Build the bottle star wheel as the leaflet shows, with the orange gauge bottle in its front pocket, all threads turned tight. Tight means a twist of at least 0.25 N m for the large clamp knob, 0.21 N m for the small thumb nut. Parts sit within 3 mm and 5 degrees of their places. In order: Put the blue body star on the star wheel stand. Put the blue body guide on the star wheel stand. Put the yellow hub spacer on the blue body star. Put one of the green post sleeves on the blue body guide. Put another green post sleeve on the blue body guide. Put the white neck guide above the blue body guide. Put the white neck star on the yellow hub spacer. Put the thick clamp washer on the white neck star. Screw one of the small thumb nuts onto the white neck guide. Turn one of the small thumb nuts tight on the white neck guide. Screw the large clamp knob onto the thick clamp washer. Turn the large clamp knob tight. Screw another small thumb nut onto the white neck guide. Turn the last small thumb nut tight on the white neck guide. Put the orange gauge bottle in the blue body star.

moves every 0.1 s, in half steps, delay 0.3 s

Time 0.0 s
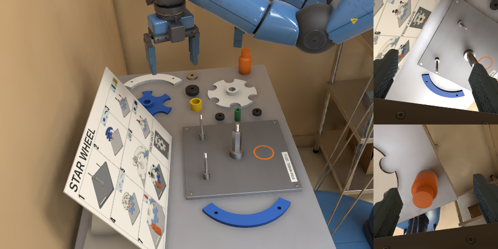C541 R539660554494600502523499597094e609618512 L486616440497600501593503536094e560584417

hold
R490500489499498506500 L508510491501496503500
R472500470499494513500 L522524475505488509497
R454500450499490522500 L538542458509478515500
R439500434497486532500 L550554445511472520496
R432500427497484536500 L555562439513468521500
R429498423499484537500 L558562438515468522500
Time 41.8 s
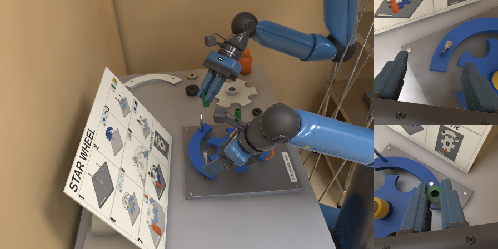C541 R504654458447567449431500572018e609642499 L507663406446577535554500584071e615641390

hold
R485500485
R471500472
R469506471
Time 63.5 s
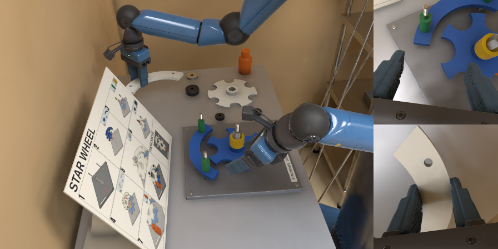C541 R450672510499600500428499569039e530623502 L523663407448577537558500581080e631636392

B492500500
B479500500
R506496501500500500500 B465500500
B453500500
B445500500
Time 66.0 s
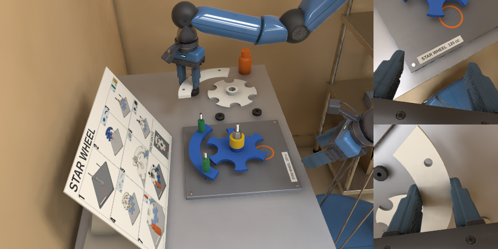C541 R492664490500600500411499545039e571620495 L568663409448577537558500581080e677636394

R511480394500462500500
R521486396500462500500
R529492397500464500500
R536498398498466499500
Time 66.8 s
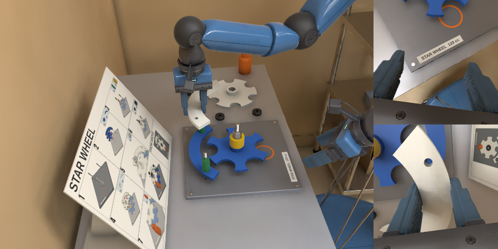C541 R498655443500600500401500487039e570614473 L568663409448577537558500581080e677636394

R518516458498482499500
R511510481498490499500
hold
R499500502
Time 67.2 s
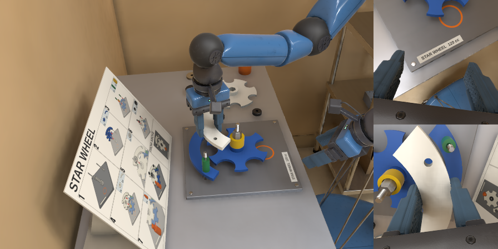C541 R506657425500600500406500465039e574613464 L568663409448577537558500581080e677636394

hold
R496498500
R480500502
R462502503
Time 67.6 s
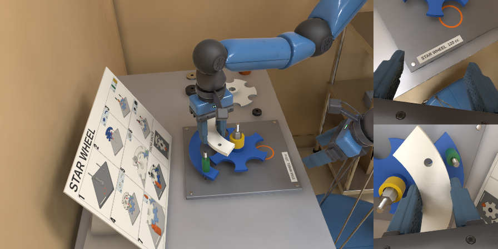C541 R507658422500600499408500460039e575614463 L568663409448577537558500581080e677636394

R459508504
R467512505
R481514503501502503500
R496512500
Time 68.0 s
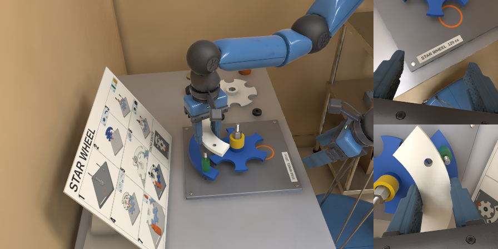C541 R503659422500600500408500460039e571610463 L568663409448577537558500581080e677636394

R503512499
R503512499
hold
hold
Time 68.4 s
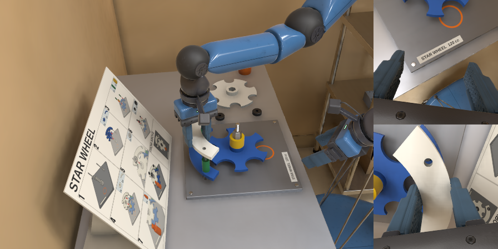C541 R498662423499600500408499461039e568606462 L568663409448577537558500581080e677636394

hold
hold
R502508501
R502520501
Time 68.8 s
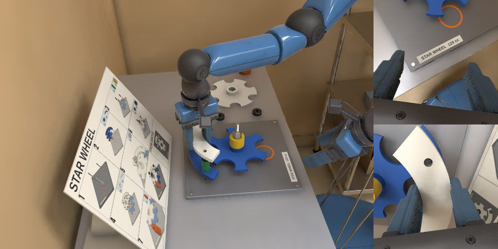C541 R498664423499600500408499461039e568606462 L568663409448577537558500581080e677636394

R500524500
R500520500500498500500
R500512500
hold
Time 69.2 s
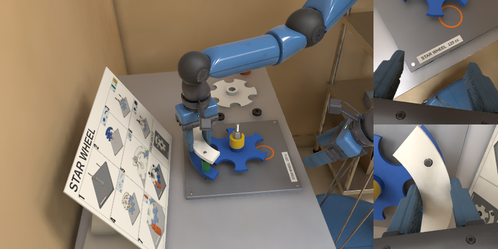C541 R498667423499600500408500461039e568606462 L568663409448577537558500581080e677636394

hold
hold
R500500500500500500514
hold
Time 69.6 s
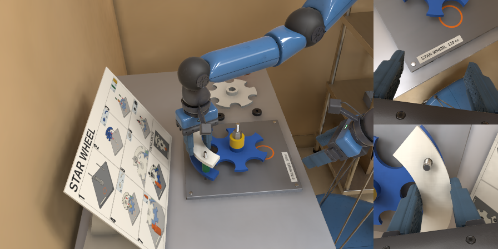C541 R498669423499600500408499461039e568606462 L568663409448577537558500581080e677636394

hold
hold
hold
hold
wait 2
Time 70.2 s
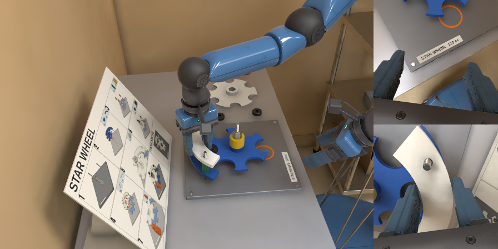C541 R498669423500600500408499461051e568606462 L568663409448577537558500581080e677636394

R502472501
R502446505500502500503
R509438526498512504500
R518446549494522508507
R527472573491532511500
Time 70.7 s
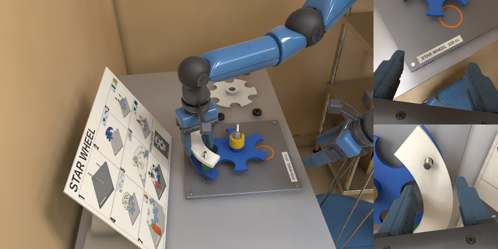C541 R498666423499600500408499461053e568606462 L568663409448577537558500581080e677636394

R533500589488538512505
R536514594485540513500
R536516594484542513504
R536516594484542511500
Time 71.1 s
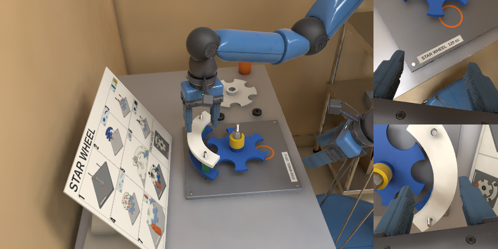C541 R502656433493600496403492475060e575617470 L568663409448577538558500581080e677636394

R536514592483540510505
R536514592481538509500
R534514593481538509504
R534514593479540508500
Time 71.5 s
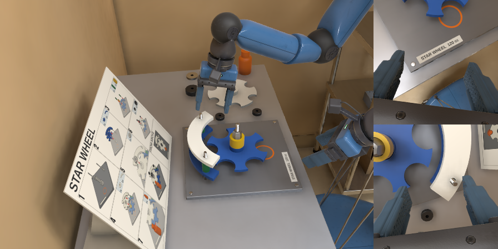C541 R509659454481597488402482508069e591633484 L568663409448577537558500581080e677636394

R534514591477538508505
R534514591477536508500
R536514592477536508504
R536514592476536505500
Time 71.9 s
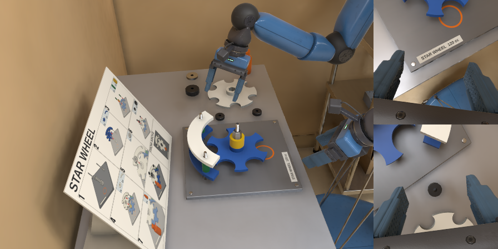C541 R517662474469593480411479540078e608641495 L568663409448577537558500581080e677636394

R535512589474536504504
R531512583474532504500
R528510576477528503500
R522508560481522503500
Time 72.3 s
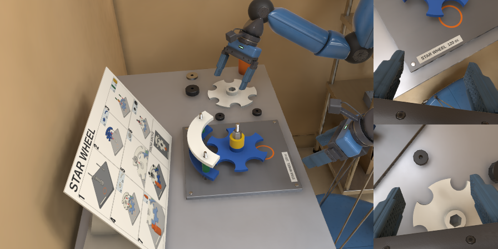C541 R525665495458587473427485567087e624644500 L568663409448577537558500581080e677636394

R515506541487514501500
R506504520494508499500
hold
R500500500
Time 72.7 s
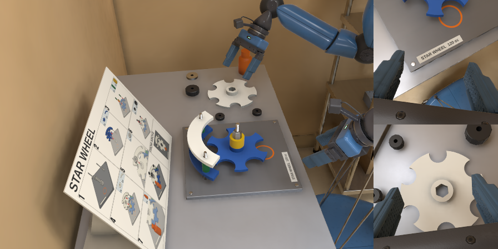C541 R532667512449580468444497583091e631644499 L568663409448577537558500581080e677636394

hold
R499502497500500500487
R491522492
R482544486500498500476
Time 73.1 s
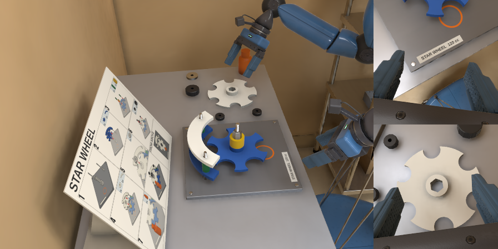C541 R532667515448579467447500585091e631644499 L568663409448577537558500581080e677636394

R479556482
R479560484
R486554487
R492540494
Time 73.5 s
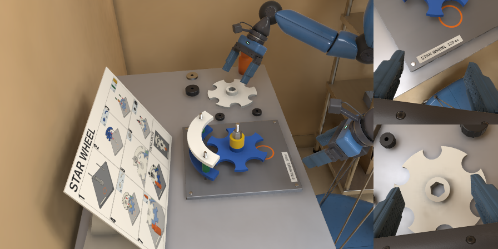C541 R530674512448579467446500584081e631644499 L568663409448577537558500581080e677636394

R497520497
R498504499
hold
hold
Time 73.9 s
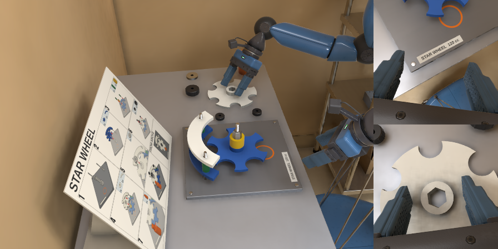C541 R527685510448579467446500584067e631644499 L568663409448577537558500581080e677636394

R500498500500500500460
R500498500500500500460
R500500500500500500460
hold
R500500500500500500460
R500498500500500500460
R500498500500500500490
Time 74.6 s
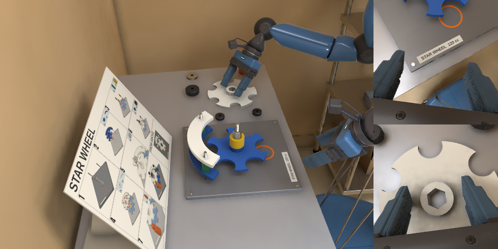C541 R527685510448579467446500584060e631644499 L568663409448577537558500581080e677636394

R500500500500500500490
R500500500500500500490
hold
hold
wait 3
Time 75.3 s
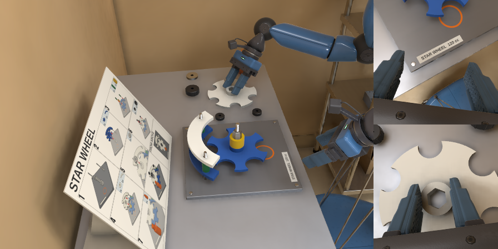C541 R527685510448579467446500584038e631644499 L568663409448577537558500581080e677636394

R500474489
R500450476500496500500
R498442449503492499500
R496442424503488499500
R496444413501486498500
R494446413498484499500
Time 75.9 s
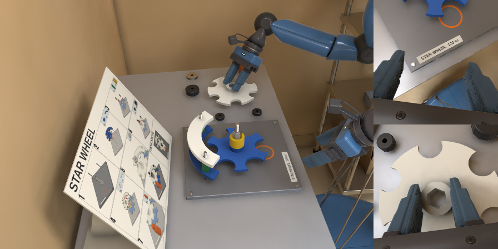C541 R527678506449579466445500583038e631644499 L568663409448577537558500581080e677636394

R494446413498484499500
R497446411500486500500
R496444413500486500500
R496444413500486500500
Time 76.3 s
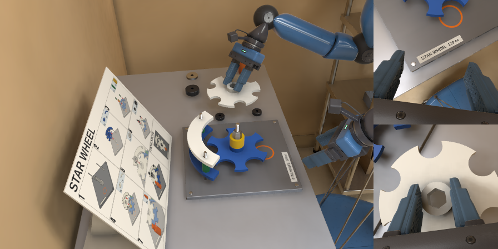C541 R526666487454580462436500577038e629644499 L568663409448577537558500581080e677636394

R494446413500486500500
R495446411498484499500
R496446413498484499500
R496446413498486499500
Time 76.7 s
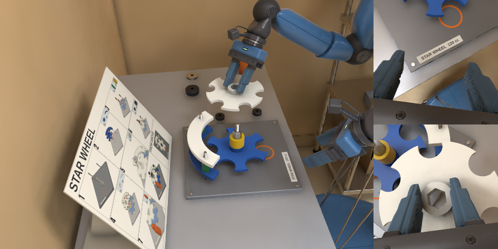C541 R525654467458580458428499570038e621643498 L568663409448577537558500581080e677636394

R495450411497484501500
R497462411497482501500
R498500425497482501500
R499538443497480501500
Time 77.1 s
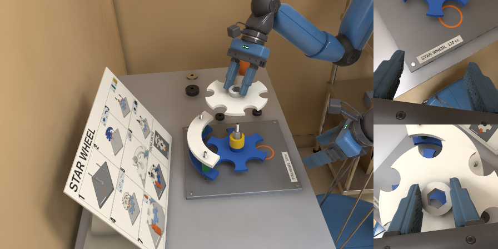C541 R524642447463580453421500561038e610641493 L568663409448577537558500581080e677636394

R500552470497484501500
R501546492499492502500
R502526501499496502500
hold
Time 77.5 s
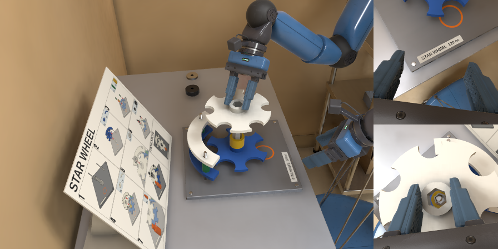C541 R523645432471579447413500549038e604639488 L568663409448577537558500581080e677636394

R501500503
hold
R500502500
R500518500
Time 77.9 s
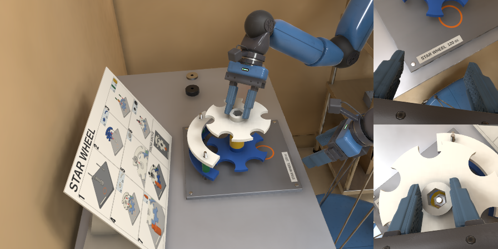C541 R523650432471579446411500546038e607640489 L568663409448577537558500581080e677636394

R502534501
R502538501
R502534501
R500524500
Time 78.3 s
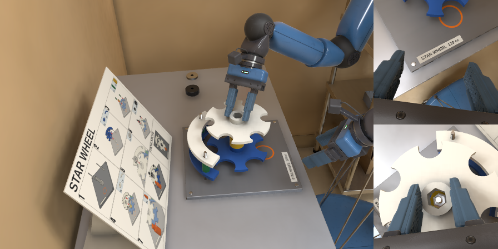C541 R523653432471579446411500546038e607640489 L568663409448577537558500581080e677636394

R500514500
R500510500
R500510500
hold
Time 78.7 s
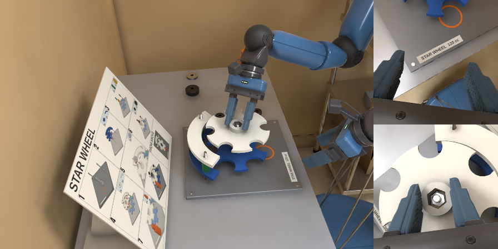C541 R523659432471579446411500546038e610641490 L568663409448577537558500581080e677636394

R502500501
hold
hold
R500506500
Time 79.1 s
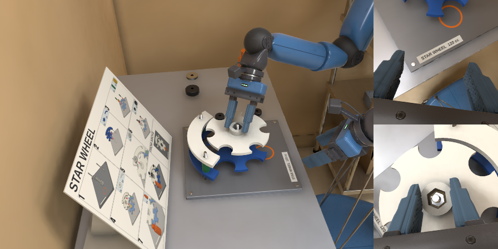C541 R523661432471579446411500546038e611641490 L568663409448577537558500581080e677636394

R500512500
R502514501
R502512501
R500508500
hold
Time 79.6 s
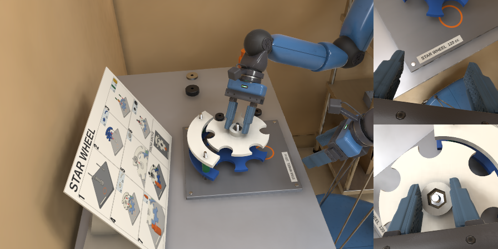C541 R523663432471579446411500546038e611641490 L568663409448577537558500581080e677636394

hold
R500502500500500500519
hold
hold
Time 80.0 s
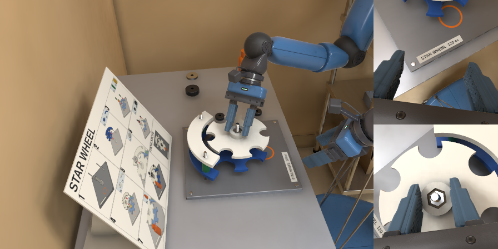C541 R524664432471579445411500546038e612641491 L568663409448577537558500581080e677636394

hold
hold
hold
hold
hold
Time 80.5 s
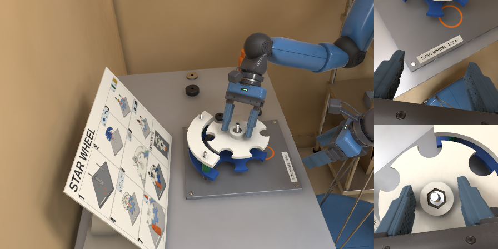C541 R523665432471579446411500546057e612641491 L568663409448577537558500581080e677636394

R509480519
R516462539500502500503
R510464563503508499500
R501474583503514497506
R489492596504522495500
R476508601504528495505
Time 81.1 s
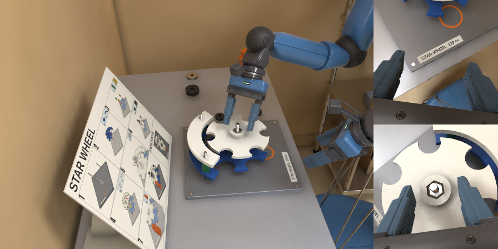C541 R525660436471579446412500547057e614642492 L568663409448577537558500581080e677636394

R471516603506530496500
R471516603506532496504
R472514604503532497500
R472514605503530499504
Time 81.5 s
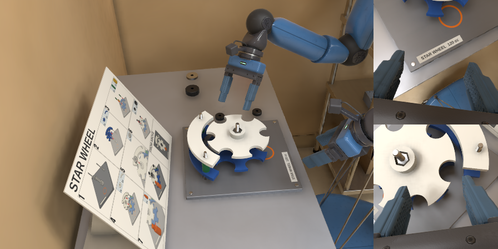C541 R523658456465581453420501560068e616643496 L568663409448577537558500581080e677636394

R470514605504530502500
R471514603504532502505
R472514604501532503500
R472514604500530504504
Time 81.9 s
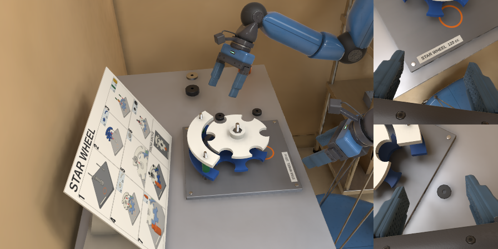C541 R517662480457583464437501577076e616643499 L568663409448577537558500581080e677636394

R471512603500530504500
R471512603500532504504
R470512605499532506500
R473512602499530506504
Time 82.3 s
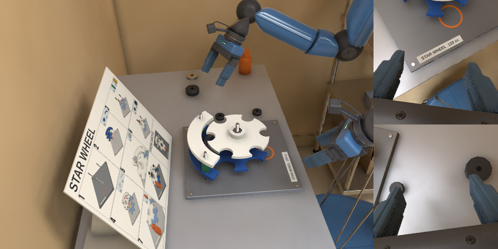C541 R510665503448582476457499590085e615642502 L568663409448577537558500581080e677636394

R474510595499528508500
R476510585499524508500
R482506566499518506500
R489504545498514504500
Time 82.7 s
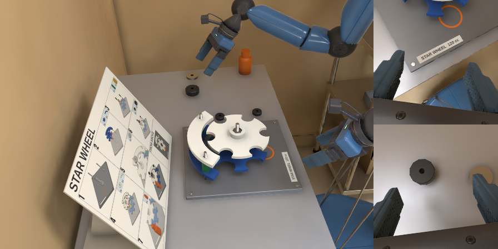C541 R504668526441580488479499598093e611641506 L568663409448577537558500581080e677636394

R494502524
hold
hold
hold
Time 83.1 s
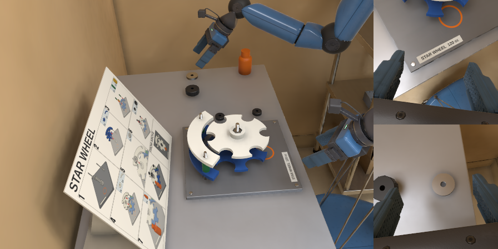C541 R500670542436577496494500600093e608640510 L568663409448577537558500581080e677636394

hold
R487520499499500502489
R476542500499500502476
R471558501
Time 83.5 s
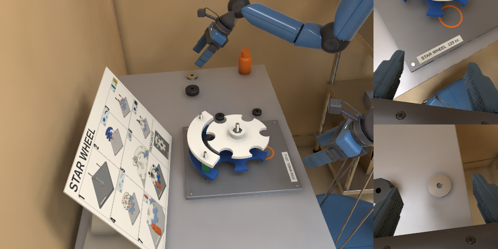C541 R499670542436577497495500600093e608640511 L568663409448577537558500581080e677636394

R471562501
R478554499
R487540499
R494520498
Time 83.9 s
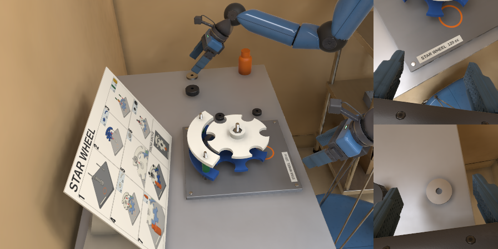C541 R495678542436577496495500600093e605639511 L568663409448577537558500581080e677636394

hold
R502500501
hold
R500500500500500500460
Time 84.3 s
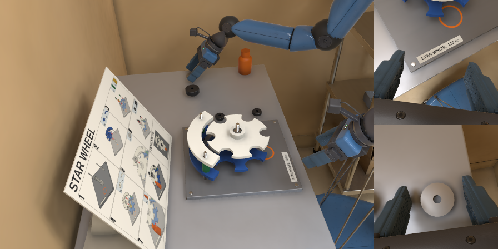C541 R491687542436576496495500600069e602638512 L568663409448577537558500581080e677636394

R500500500500500500460
R500498500500500500460
hold
R500498500500500500460
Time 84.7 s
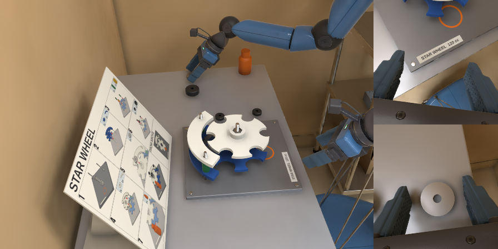C541 R492687542436576496495500600069e602638512 L568663409448577537558500581080e677636394

R500500500500500500460
R500500500500500500490
R500500500500500500490
R500500500500500500490
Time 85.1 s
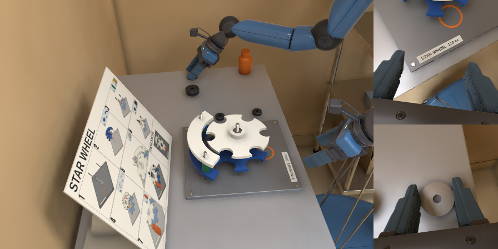C541 R492687542436576496495500600043e602638512 L568663409448577537558500581080e677636394

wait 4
R505476485501498498500
R511454465501494498500
R517452435501488498500
R525462406502482496500
R529466397502480496500
R530466395500478496500
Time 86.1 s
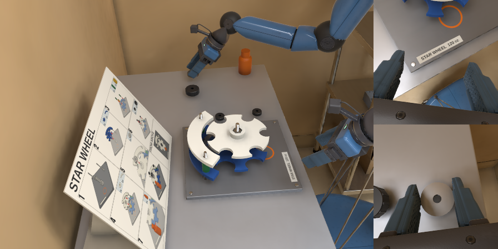C541 R493681537437577495492500600043e604639511 L568663410448577537558500581080e677636394

R528468395499478497500
R528468396499480497500
R529468397499480497500
R530466395499478497500
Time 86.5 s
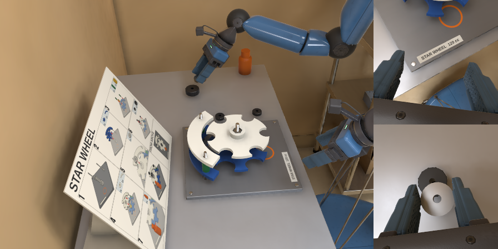C541 R500673514440579486476499597043e610641504 L568663409448577537558500581080e677636394

R528466395500478500500
R528466395500478500500
R528468395498478499500
R528466396497478501500
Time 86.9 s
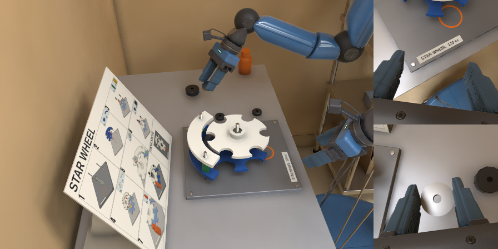C541 R506666491444580477461499592043e615642500 L568663409448577537558500581080e677636394

R528466396497480501500
R529466397497480501500
R530466395497478501500
R528466396497478503500
